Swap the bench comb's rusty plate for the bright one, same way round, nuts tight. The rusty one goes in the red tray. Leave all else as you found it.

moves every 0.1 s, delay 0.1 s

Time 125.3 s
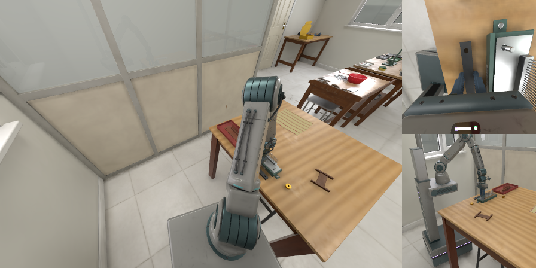C545 R581685364500600500588500548022e543551342

R500472500
R500461500
R502453502
R506454504
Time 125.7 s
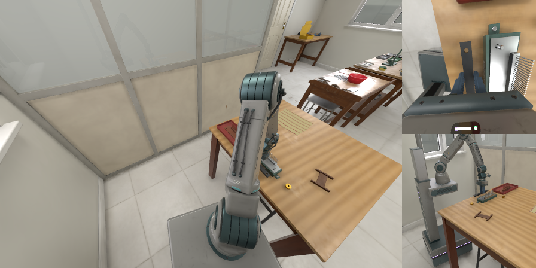C545 R581675364500600500588500548022e538545337

R519467511e501492490
R531482518
R533496519
R525505515
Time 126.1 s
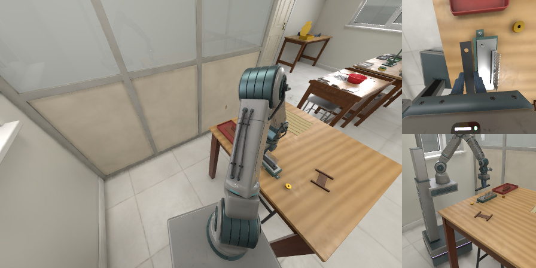C545 R590662370500600500588500548022e538543335

R513512508
R505516504
R501516501
R500513500
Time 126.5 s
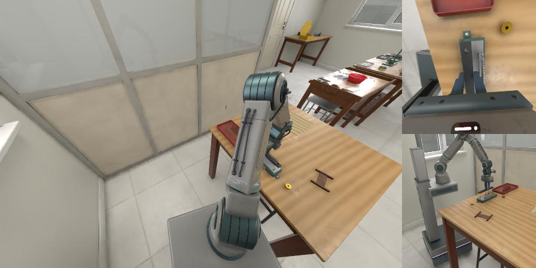C545 R595666373500600500588500548022e542547338

R500508499
hold
hold
hold
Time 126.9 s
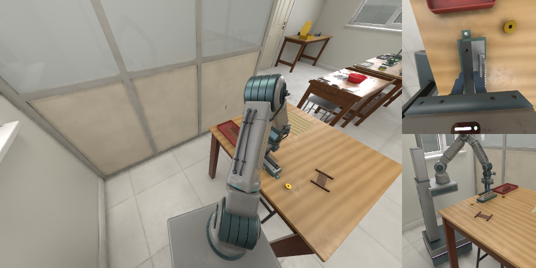C545 R595670373500600500588500548022e543549340

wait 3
R500501500
R501504499
R501505499
R500505499
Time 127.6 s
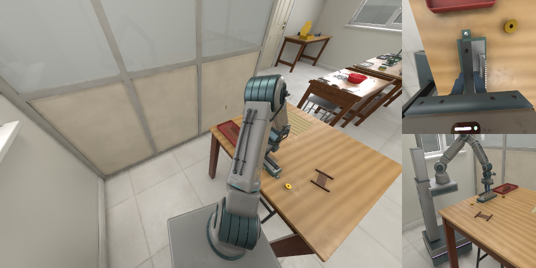C545 R596672372500600500588500548022e544550341

R500506500
R500507500
R500508500500501500500
R500507500
